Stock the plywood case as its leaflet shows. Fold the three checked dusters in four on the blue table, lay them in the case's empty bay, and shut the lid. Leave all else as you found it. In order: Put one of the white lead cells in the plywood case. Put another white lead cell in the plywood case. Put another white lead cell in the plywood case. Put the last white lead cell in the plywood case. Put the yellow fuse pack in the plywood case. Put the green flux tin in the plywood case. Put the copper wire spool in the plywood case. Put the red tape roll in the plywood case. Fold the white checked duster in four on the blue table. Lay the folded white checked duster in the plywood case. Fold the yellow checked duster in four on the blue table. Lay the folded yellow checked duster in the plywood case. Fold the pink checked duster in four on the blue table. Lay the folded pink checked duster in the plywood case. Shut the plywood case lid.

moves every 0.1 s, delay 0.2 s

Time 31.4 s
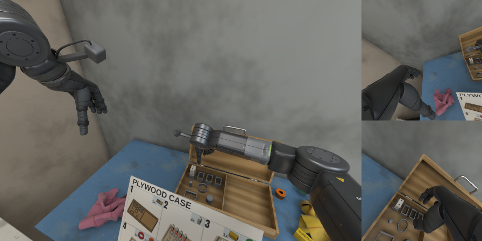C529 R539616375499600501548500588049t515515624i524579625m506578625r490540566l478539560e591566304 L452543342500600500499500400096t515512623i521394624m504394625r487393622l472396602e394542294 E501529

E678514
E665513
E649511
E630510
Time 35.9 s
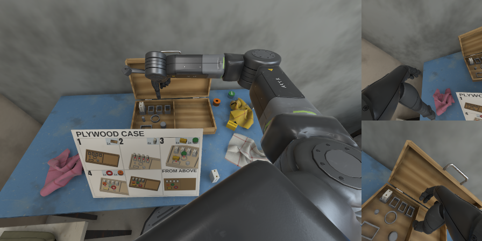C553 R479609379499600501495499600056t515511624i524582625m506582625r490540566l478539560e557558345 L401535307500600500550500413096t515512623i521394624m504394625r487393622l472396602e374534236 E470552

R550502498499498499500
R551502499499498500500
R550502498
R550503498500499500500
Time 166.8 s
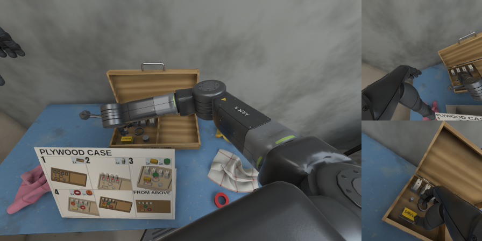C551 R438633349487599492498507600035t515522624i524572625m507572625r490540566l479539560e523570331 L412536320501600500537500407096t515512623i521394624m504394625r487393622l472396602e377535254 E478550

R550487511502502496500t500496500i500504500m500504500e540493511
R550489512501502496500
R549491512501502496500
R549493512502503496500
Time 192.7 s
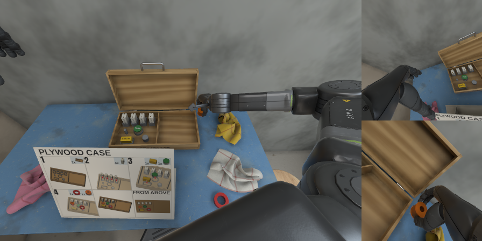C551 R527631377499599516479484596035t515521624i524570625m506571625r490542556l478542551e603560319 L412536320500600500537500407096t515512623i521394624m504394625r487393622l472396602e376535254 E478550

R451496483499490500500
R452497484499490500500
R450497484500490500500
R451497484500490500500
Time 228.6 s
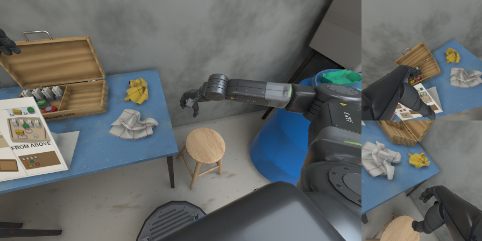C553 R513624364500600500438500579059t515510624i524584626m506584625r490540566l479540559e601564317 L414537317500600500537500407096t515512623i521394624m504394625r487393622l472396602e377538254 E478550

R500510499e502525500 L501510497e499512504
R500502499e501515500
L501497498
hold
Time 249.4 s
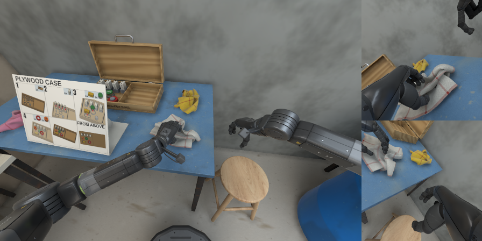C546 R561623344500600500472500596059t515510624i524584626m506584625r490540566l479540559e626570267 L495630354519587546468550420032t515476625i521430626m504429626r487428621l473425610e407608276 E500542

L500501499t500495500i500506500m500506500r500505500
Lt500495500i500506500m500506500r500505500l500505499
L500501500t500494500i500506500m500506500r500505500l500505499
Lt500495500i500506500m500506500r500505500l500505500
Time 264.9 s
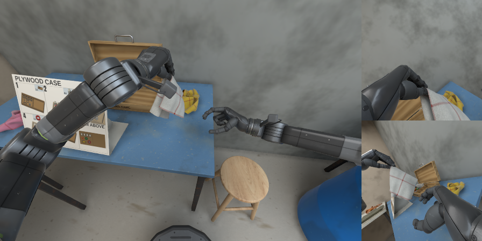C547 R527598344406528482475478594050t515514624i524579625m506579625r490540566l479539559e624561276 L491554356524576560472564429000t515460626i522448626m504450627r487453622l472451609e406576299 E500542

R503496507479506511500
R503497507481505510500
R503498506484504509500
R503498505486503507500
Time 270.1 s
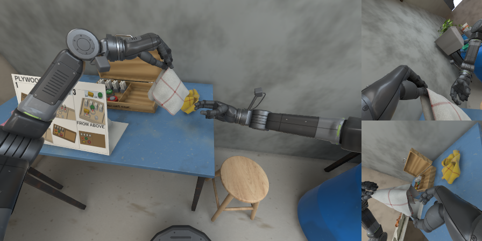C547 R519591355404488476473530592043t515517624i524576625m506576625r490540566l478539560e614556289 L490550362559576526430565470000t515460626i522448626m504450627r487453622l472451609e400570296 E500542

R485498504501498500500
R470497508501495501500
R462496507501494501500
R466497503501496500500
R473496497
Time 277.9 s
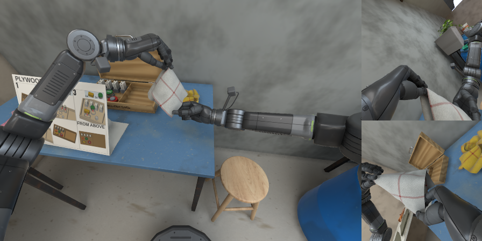C547 R495587349405488469467528590002t515537624i524552626m506556626r490540566l479539560e604559296 L490551362559576526430565470000t515460626i522448626m504450627r487453622l472451609e400571296 E500542

Rt500506500m500494500
Rt500507499m500495499
Rm500497498
Rt501516494i497492497m499492495r500500499l500500499
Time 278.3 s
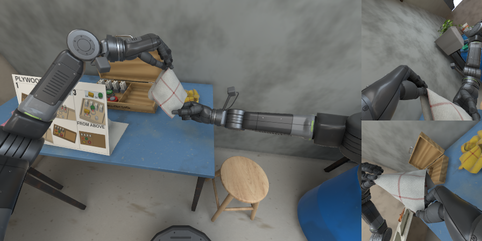C547 R495587349405488470467528590000t515537626i525549625m507550627r490540566l479539560e604559296 L490551362559576526430565470000t515460626i522448626m504450627r487453622l472451609e400571296 E500542

Rt502526489i495488494m498487492r500500497l500500497
Rt503532485i494485493m497483491l501500497
Rm498484491r500500497
Rr500500497l501501498
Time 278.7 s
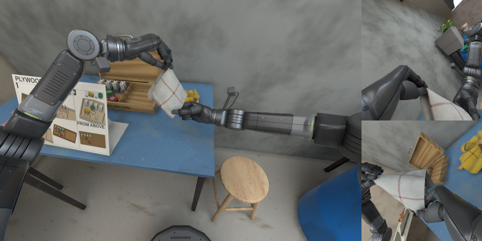C547 R495587349405488470467528590000t515540625i524548625m506550626r490540564l478539558e604559296 L490551362559576526430565470000t515460626i522448626m504450627r487453622l472451609e400571296 E500542

Ri495485493l501501498
Rr500500497l500500498
Rl500500498
Rr500501497l500500498
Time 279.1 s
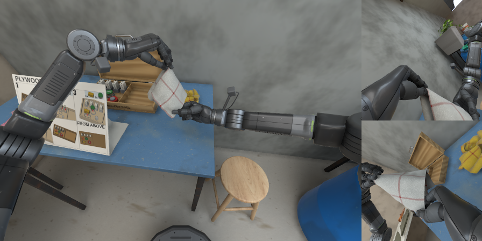C547 R495587349405488469467528590000t515540625i524548625m506549626r490540561l479540555e604559296 L490551362559576526430565470000t515460626i522448626m504450627r487453622l472451609e400571296 E500542

Rl500501498
Rr500501498l500501498
Rr500501498
Rl500501499
R501498499501500499500r499501499
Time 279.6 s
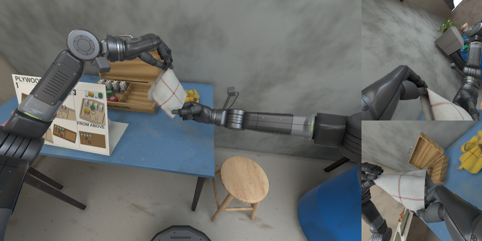C547 R495587349405488469467528590000t515539625i524547625m506549626r490541557l478541552e604559296 L490551362559576526430565470000t515460626i522448626m504450627r487453622l472451609e400571296 E500542

R505494499505501496500r499502499 L499500500
R509489500510501492500 L498501500
R512486500513502489500 L498502500
R513486500514502488500 L498502500
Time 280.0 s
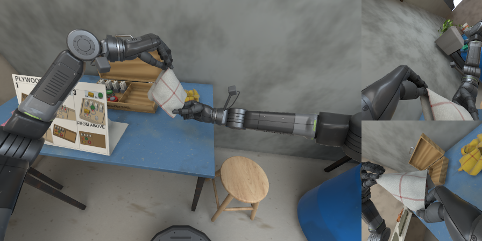C547 R496586349405493470469525592000t515539625i524547625m506549626r490543556l478542551e605558296 L490551363560576526430565470000t515460626i522448626m504450627r487453622l472451609e400571296 E500542

R513486499513502488500 L498502500
R513486500513502488500 L498502500
R512486500513503488500 L498502500
R512486499514503488500 L498502500
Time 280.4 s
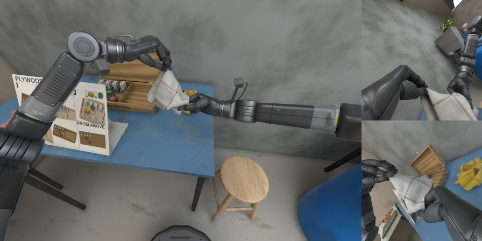C547 R501582350405513473475513596000t514540625i524547625m506549626r490543556l478542551e609550293 L489552363559576526430565470000t515460626i522448626m504450627r487453622l472451609e400571296 E500542

R512486498514502487500 L498502499
R512487499513502488500 L498502499
R511486500513502488500 L498502500
R510487500513502488500 L498502500
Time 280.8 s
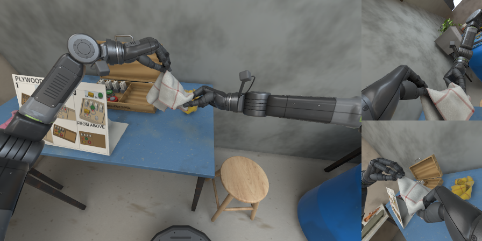C547 R506578350408534481479499598000t514540625i524548625m506549626r490543556l478542551e613542289 L489553363559576526430565470000t515460626i522448626m504450627r487453622l472451609e399572296 E500542

R508486500514502488500 L498502500
R507486500513502488500 L498502500
R506486500513502488500 L498502500
R505486501513502487500 L499502500
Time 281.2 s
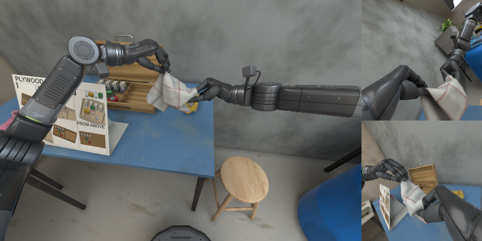C547 R510574351414551491481484597000t515541625i524548625m506548626r490543556l478542551e615533286 L488555364560576525430565470000t515460626i522448626m504450627r487453622l472451609e399573295 E500542

R504487500513502488500 L499502499
R504486501514502488500 L499502499
R505486501514502488500 L499503499
R505487501513502488500 L499502500
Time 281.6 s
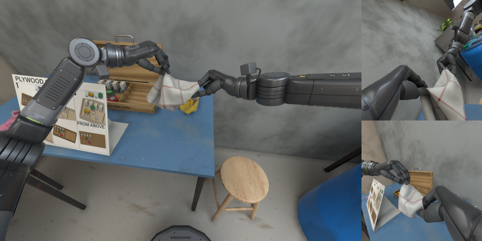C547 R513569352424565504480470593000t515541625i524548625m506548626r490543556l478542551e614525283 L487556364560576525430565470000t515460626i522448626m504450627r487453622l472451609e399574295 E500542

R504486500513502488500 L499502500
R504487500513502488500 L499502500
R504487500514502488500 L499503499
R505488501514502488500 L498503499
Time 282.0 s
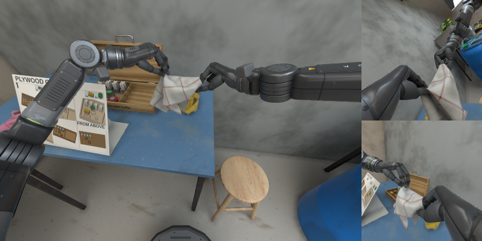C546 R515564354436574519476457587000t515541624i524548625m506548625r490543556l478542551e613518280 L487557365560576526430565470000t515460626i522448626m504450627r487453622l472451609e399574295 E500542

R505488501514503488500e493483494 L498502499
R504487501513503488500e492482494 L499502500
R504487500513502488500e494487495 L499502500
R504488500513502488500e498494497 L499502500
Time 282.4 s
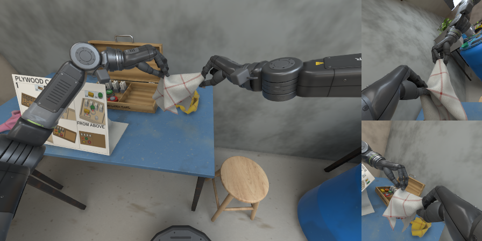C547 R518560355449578536471446579000t515541624i524548625m506548625r490543556l478542551e611512277 L486559365560576526430565470000t515460626i522448626m504450627r487453622l472451609e399575294 E500542

R505488501514502488500e500498499 L499502499
R504489501513502488500e501501500 L499502499
R503492500508502492500 L499501499
hold
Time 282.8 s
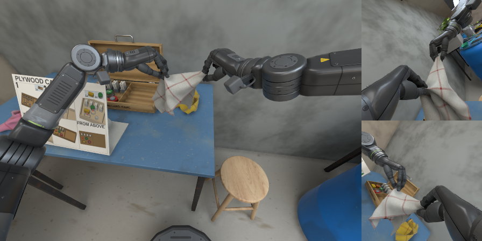C546 R520555356463578551464437569000t515541624i524548625m506548625r490543556l478542551e610508276 L486560365560576526430565470000t515460626i522448626m504450627r487453622l472451609e399576294 E500542

hold
hold
hold
hold
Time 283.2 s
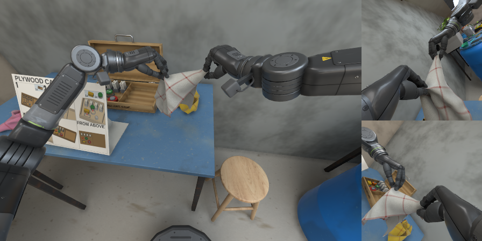C547 R520554356468577556462436567000t515542624i524548625m506548625r490543556l478542551e610508276 L486560365560576526430565470000t515460626i522448626m504449627r487453622l472451609e399576294 E500542

hold
R501500498
hold
hold
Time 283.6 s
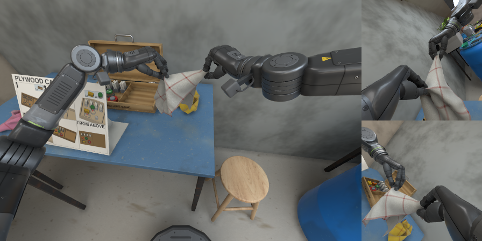C547 R520554356468577555462436567000t515542624i524548625m506548625r490543556l478542551e610508276 L486560365560576526430565470000t515460626i522448626m504449627r487453622l472451609e399576294 E500542

hold
hold
hold
hold
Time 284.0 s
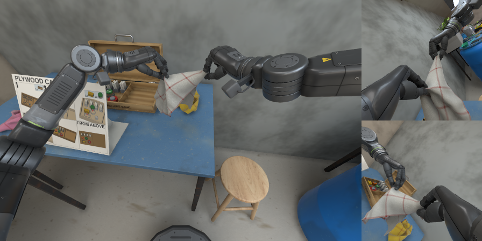C547 R521554356468577555462436567000t515542624i524548625m506548625r490543556l478542551e610508276 L486560365560576526430565470000t515460626i522448626m504449627r487453622l472451609e399576294 E500542

hold
hold
hold
hold
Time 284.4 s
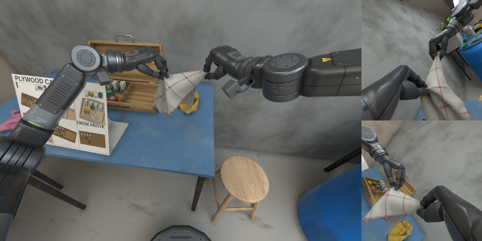C547 R521554356468577555462436567000t515542624i524548625m506548625r490543556l478542551e610508276 L486560365560576526430565470000t515460626i522448626m504449627r487453622l472451609e399576294 E500542

hold
hold
Lt503466485i497519491r500499500
Lt502479492i498509496m500502497r500493501l498494501
Lt501503498i499492499m499486500r499481502l498485501
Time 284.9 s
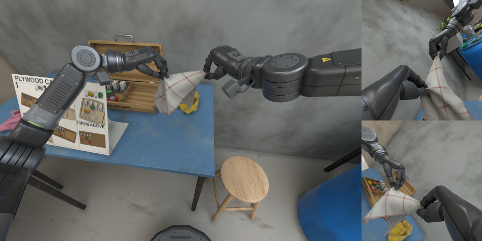C547 R521554356468577555462436567000t515542624i524548625m506548625r490543556l478542551e610508276 L486560365560576526430565470000t515460626i522448626m504449627r487453622l472451609e399576294 E500542

Lt501515499i500483500m500483500r500481500l500478500
Lt501521499i499481499m500480500r501483499l501484500
Lm500489499l501491499
Li500495500m500496499l501495499
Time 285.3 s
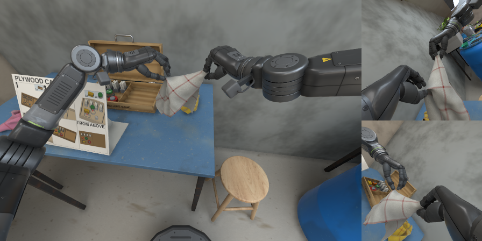C547 R521554356468577555462436567000t515542624i524548625m506548625r490543556l478542551e610508276 L486560365560576526430565470017t516467625i521435626m504435627r487434622l471432610e399576294 E500542

Lt500502500
Li500501500
hold
hold
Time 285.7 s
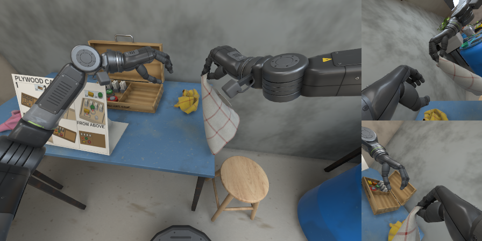C547 R521554356468577555462436567000t515542624i524548625m506548625r490543556l478542551e610508276 L486560365560576526430565470037t515479624i521427626m504427626r488428622l472425609e399576294 E500542

hold
hold
hold
R499491505e499500502 L490498492500497499500
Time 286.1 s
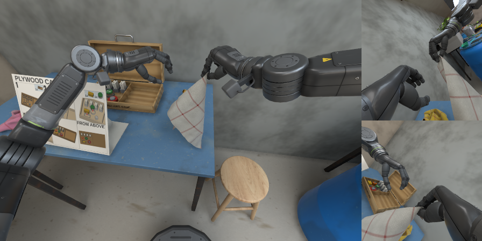C547 R521554356468577555462436567000t515542624i524548625m506548625r490543556l478542551e610508276 L486560365560576526430565470037t515479624i521428625m504427626r488428622l472425609e399576294 E500542

R498484511e497499503 L480498485501494498500
R498481515e494496503 L473500479501492497500
R497483514e492493502 L475504477501492497500
R498486513e491491502 L479507475501492497500
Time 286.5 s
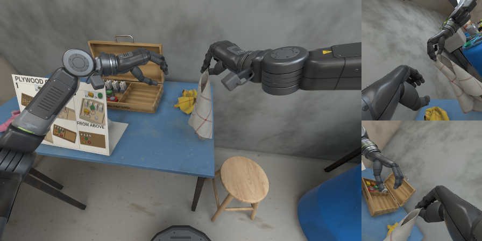C547 R520551359468577555462436567000t515541624i524548625m506548625r490543556l478542551e610508276 L481560362559575529432566467037t515479624i521428625m504427626r488428622l472425609e394577290 E500542

R499488512e491492503 L483510474502493498500
R499490512e492494503 L485513473502493498500
R499491511e492496504 L486514475502494498500
R499494507e495498503 L491510483501496498500
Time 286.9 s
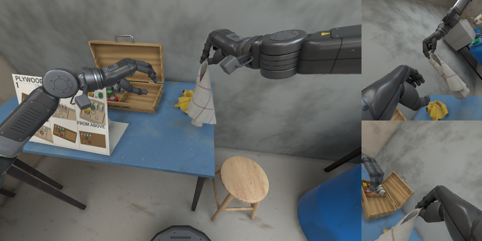C546 R520546365468577555461436567000t515541624i524548625m506548625r490543556l478542551e607505277 L473564353559572537439569462037t515479624i521428625m504427626r488428622l472425609e383579277 E500542

Re498498501
R501499500
hold
hold
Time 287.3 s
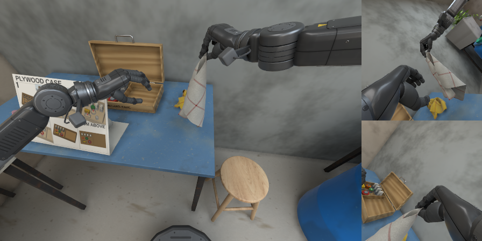C546 R519544368468577555461436567000t515541624i524548625m506548625r490543556l478542551e605504278 L470567348558570541443571460037t515479624i521428625m504427626r488428622l472425609e377579268 E500542

hold
hold
hold
hold
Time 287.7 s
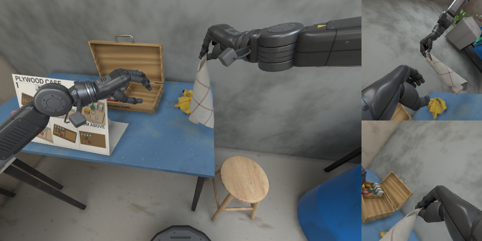C546 R519545368468577555462436567000t515541624i524548625m506548625r490543556l478542551e605504278 L470567348558570541442571460037t515479624i521428625m504427626r488428622l472425609e377579268 E500542

L501499498
hold
hold
hold
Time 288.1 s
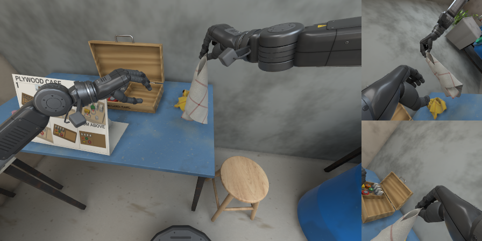C546 R519545368468577555462436567000t515541624i524548625m506548625r490543556l478542551e605504278 L470567347558570541442571460037t515479624i521428625m504427626r488428622l472425609e377579268 E500542

hold
hold
L501498499
hold
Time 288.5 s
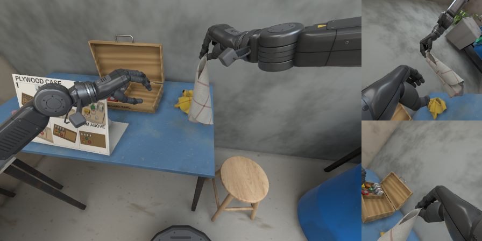C546 R519545368468577555462436567000t515541624i524548625m506548625r490543556l478542551e605504278 L470567347558570541442571460037t515479624i521428625m504427626r488428622l472425609e377579268 E500542

hold
hold
hold
hold
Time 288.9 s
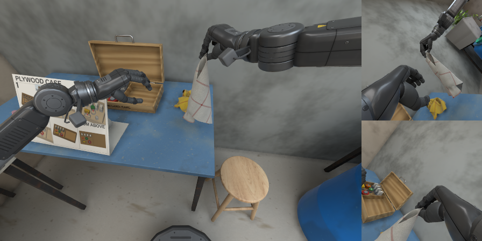C546 R519545368468577555462436567000t515541624i524548625m506548625r490543556l478542551e605504278 L470567347558570541442571460037t515479624i521428625m504427626r488428622l472425609e377579268 E500542

hold
hold
hold
hold
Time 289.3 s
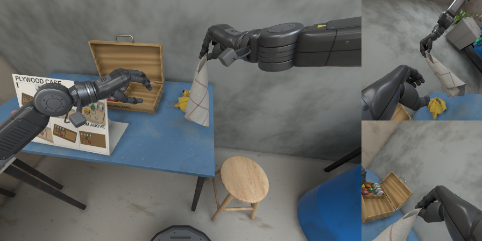C546 R519545368468577555462436567000t515541624i524548625m506548625r490543556l478542551e605504278 L470567347558570541442571460037t515479624i521428625m504427626r488428622l472425609e377579268 E500542

hold
hold
hold
hold
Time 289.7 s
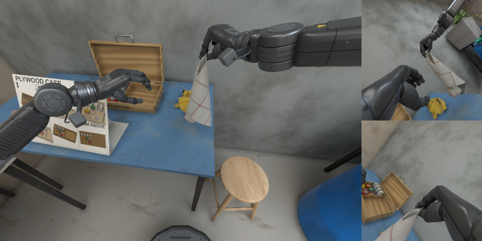C546 R519545368468577555462436567000t515541624i524548625m506548625r490543556l478542551e605504278 L470567347558570541442571460037t515479624i521428625m504427626r488428622l472425609e377579268 E500542

hold
hold
hold
hold
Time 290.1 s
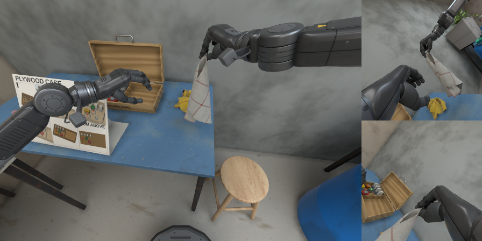C546 R519545368468577555462436567000t515541624i524548625m506548625r490543556l478542551e605504278 L470567347558570541442571460037t515479624i521428625m504427626r488428622l472425609e377579268 E500542

hold
hold
hold
hold
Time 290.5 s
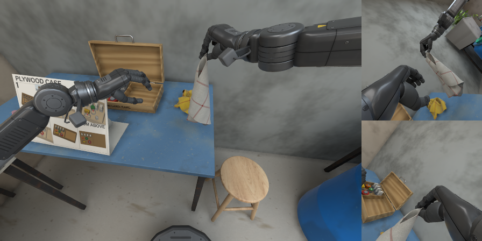C546 R519545368468577555462436567000t515541624i524548625m506548625r490543556l478542551e605504278 L470567347558570541442571460037t515479624i521428625m504427626r488428622l472425609e377579268 E500542

hold
hold
hold
hold
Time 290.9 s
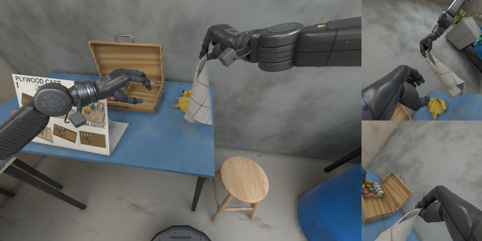C546 R519545368468577555462436567000t515541624i524548625m506548625r490543556l478542551e605504278 L470567347558570541442571460037t515479624i521428625m504427626r488428622l472425609e377579268 E500542

hold
hold
hold
hold
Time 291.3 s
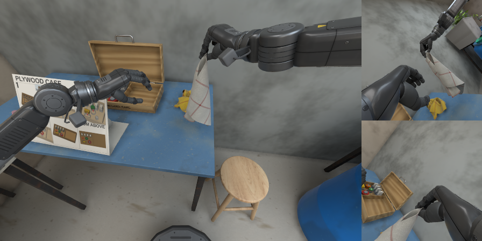C546 R519545368468577555462436567000t515541624i524548625m506548625r490543556l478542551e605504278 L470567347558570541442571460037t515479624i521428625m504427626r488428622l472425609e377579268 E500542

hold
hold
hold
hold
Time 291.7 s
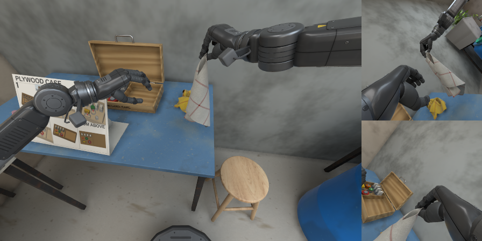C546 R519545368468577555462436567000t515541624i524548625m506548625r490543556l478542551e605504278 L470567347558570541442571460037t515479624i521428625m504427626r488428622l472425609e377579268 E500542

hold
hold
hold
hold
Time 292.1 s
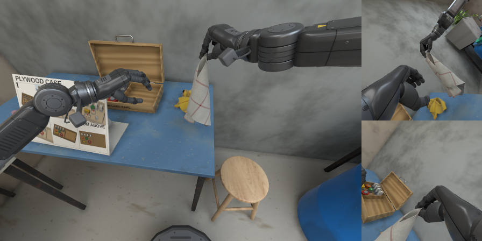C546 R519545368468577555462436567000t515541624i524548625m506548625r490543556l478542551e605504278 L470567347558570541442571460037t515479624i521428625m504427626r488428622l472425609e377579268 E500542

hold
hold
hold
hold
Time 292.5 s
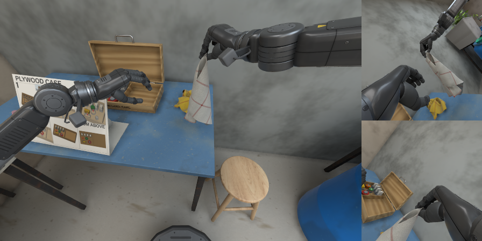C546 R519545368468577555462436567000t515541624i524548625m506548625r490543556l478542551e605504278 L470567347558570541442571460037t515479624i521428625m504427626r488428622l472425609e377579268 E500542

hold
hold
hold
hold
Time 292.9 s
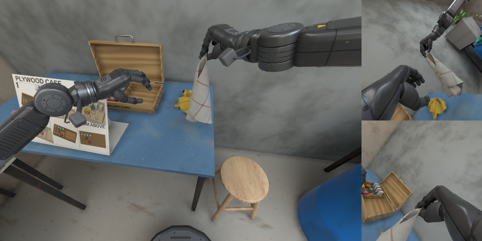C546 R519545368468577555462436567000t515541624i524548625m506548625r490543556l478542551e605504278 L470567347558570541442571460037t515479624i521428625m504427626r488428622l472425609e377579268 E500542

hold
hold
hold
hold
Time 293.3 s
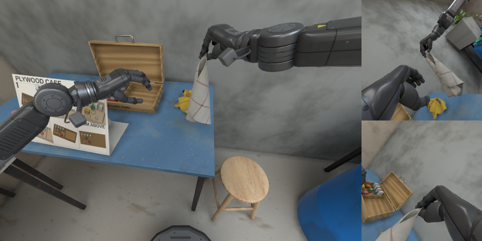C546 R519545368468577555462436567000t515541624i524548625m506548625r490543556l478542551e605504278 L470567347558570541442571460037t515479624i521428625m504427626r488428622l472425609e377579268 E500542

hold
hold
hold
hold
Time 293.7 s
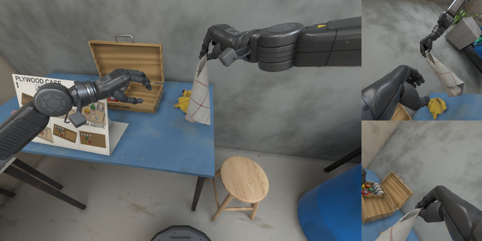C546 R519545368468577555462436567000t515541624i524548625m506548625r490543556l478542551e605504278 L470567347558570541442571460037t515479624i521428625m504427626r488428622l472425609e377579268 E500542

hold
hold
hold
hold
